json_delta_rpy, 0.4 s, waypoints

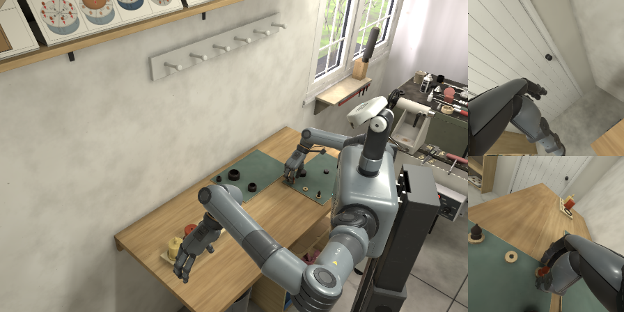R 288 -486 920, 0 0 -100, 58 81 0, 30, tips 17 23 124, 26 70 125, 6 70 125, -13 40 67. L 507 339 1230, 0 -1 -100, -56 -83 1, 96, tips 17 13 122, 29 -106 123, 6 -107 125, -18 -107 121. Camera 236 1042 2169, 18 -78 -60, -97 -24 2

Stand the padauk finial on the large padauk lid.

{"right": {"position": {"x": 0.3, "y": -0.1, "z": -5.5}, "rotation": {"roll": -0.1, "pitch": -0.1, "yaw": 0.0}, "grip": 0.28, "thumb": {"thumb_x": 0.0, "thumb_y": 2.1, "thumb_z": 0.0}, "index": {"index_x": 0.0, "index_y": -1.3, "index_z": 0.0}, "middle": {"middle_x": 0.0, "middle_y": -1.3, "middle_z": 0.0}, "ring": {"ring_x": 0.0, "ring_y": 0.0, "ring_z": 0.1}}, "left": {"position": {"x": -0.3, "y": 0.2, "z": 0.1}}}
